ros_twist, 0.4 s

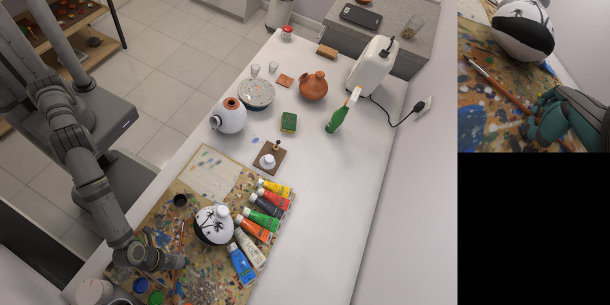R 630 -194 749, 0 0 -100, 93 36 0, 0, tips 15 30 90, 16 46 91, 5 36 58. Base. Camera 750 -212 1633, -18 46 -87, 87 49 8

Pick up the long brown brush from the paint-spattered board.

twist: {linear: {x: 0.000, y: 0.000, z: 0.015}, angular: {x: 0.00, y: 0.00, z: 0.00}}
gripper: {position: 0.000}
thumb: {thumb_x: 0.000, thumb_y: 0.000, thumb_z: 0.000}
index: {index_x: 0.000, index_y: 0.000, index_z: 0.000}
middle: {middle_x: 0.000, middle_y: 0.000, middle_z: 0.000}
cmd_vel: {linear: {x: 0.000, y: 0.000}, angular: {z: 0.000}}
